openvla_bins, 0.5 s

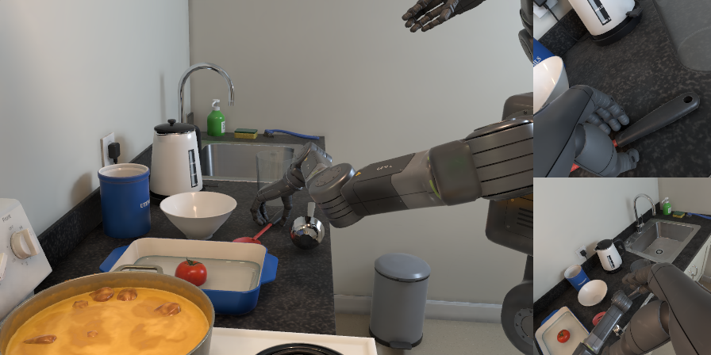R 323 -327 1103, -71 69 -12, -36 -22 91, 96, tips 15 -12 123, 21 106 124, 4 106 125, -13 107 122, -28 104 102. L 18 113 1441, -2 91 40, 92 18 -35, 34, tips 15 -22 124, 21 -71 125, 4 -71 125, -12 -72 122, -27 -74 109. Camera 548, 2 -95 -30

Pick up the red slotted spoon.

128 128 128 128 128 128 255 128 128 128 128 128 128 128 128 128 128 128 128 128 128 128 129 129 128 128 128 128 76 128 123 127 128 131 127 128 130 127 128 129 128 128 130 128
